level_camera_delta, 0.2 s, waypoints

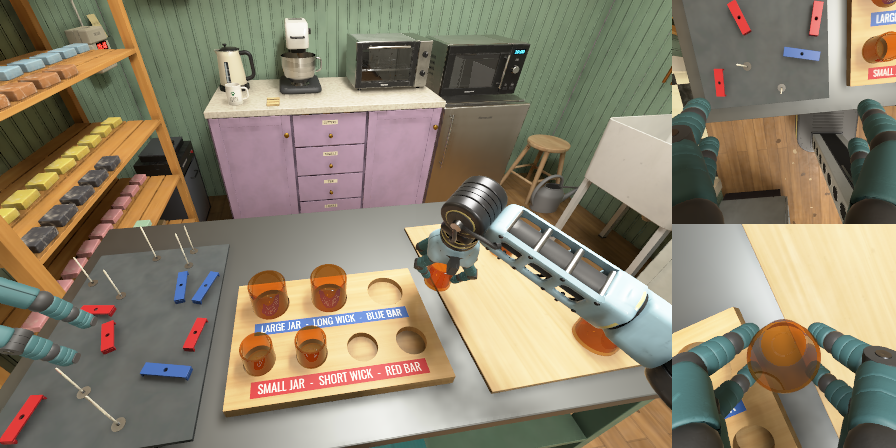R 214 457 432, 9 93 35, 97 0 -25, 36, tips 19 -26 130, 19 26 131, -19 26 131, -19 -27 131. L -330 282 169, -1 98 21, 100 0 4, 112, tips 19 66 131, 19 -66 131, -19 -66 131, -19 66 131. Base. Camera 548, 0 62 78, 100 0 0

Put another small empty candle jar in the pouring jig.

R464494439498509500485t499519494i500470488m500470488r500531487 L500500500500500500500 B500500500
